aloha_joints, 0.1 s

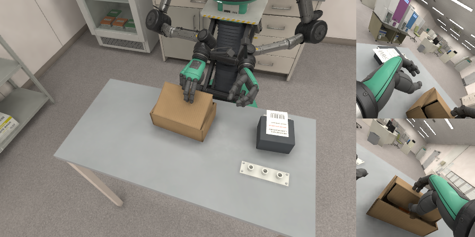R joints 46 18 -64 104 -15 -79 68, 548 22 119, 44 -1 -90, 90 -1 44, 41, tips 15 18 124, 24 73 125, 6 74 125, -10 42 58, -22 41 53. L joints 2 32 -33 121 -48 -61 155, 514 176 130, 89 -36 -26, -38 -93 -1, 22, tips 15 -29 125, 24 -65 126, 6 -65 125, -10 -41 66, -21 -39 60. Torso joints 247. Base. Camera 1054 270 747, -50 -33 -80, -43 90 -9
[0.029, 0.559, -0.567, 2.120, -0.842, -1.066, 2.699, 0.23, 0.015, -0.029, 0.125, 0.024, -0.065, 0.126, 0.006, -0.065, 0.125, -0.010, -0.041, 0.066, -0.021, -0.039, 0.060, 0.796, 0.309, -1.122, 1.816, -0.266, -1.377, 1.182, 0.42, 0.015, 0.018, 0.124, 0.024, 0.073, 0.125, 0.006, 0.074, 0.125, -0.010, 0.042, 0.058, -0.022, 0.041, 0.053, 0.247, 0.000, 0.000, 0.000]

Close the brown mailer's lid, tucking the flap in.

[0.031, 0.558, -0.567, 2.119, -0.840, -1.066, 2.697, 0.23, 0.015, -0.029, 0.125, 0.024, -0.065, 0.126, 0.006, -0.065, 0.126, -0.010, -0.041, 0.066, -0.021, -0.039, 0.060, 0.811, 0.294, -1.085, 1.811, -0.155, -1.419, 1.127, 0.40, 0.015, 0.018, 0.124, 0.024, 0.073, 0.125, 0.006, 0.074, 0.125, -0.010, 0.042, 0.059, -0.021, 0.040, 0.054, 0.247, 0.000, 0.000, 0.000]
